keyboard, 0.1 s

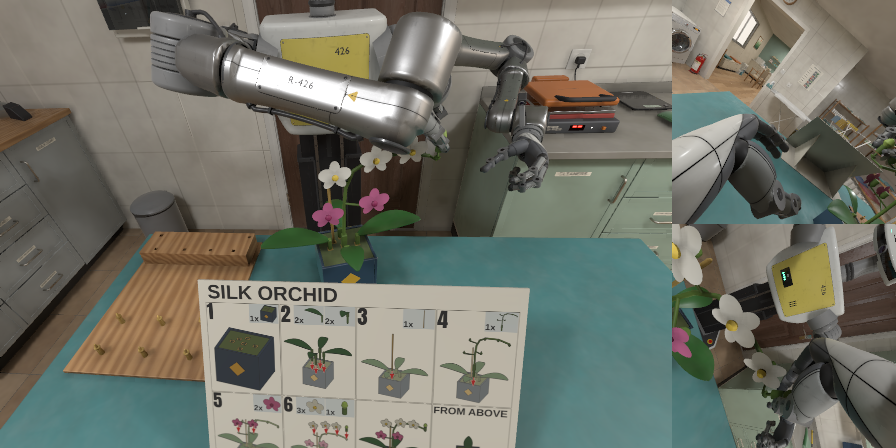R 169 267 547, 58 79 17, -25 -3 97, 1, tips 16 37 134, 17 60 135, 7 49 68, -11 47 60. L 340 392 633, -87 26 -42, -43 0 90, 61, tips 12 -12 134, 25 -90 135, 6 -89 135, -11 -44 71. Base. Camera 593, -3 63 78, 100 5 0

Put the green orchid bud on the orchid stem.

R> f1 x1
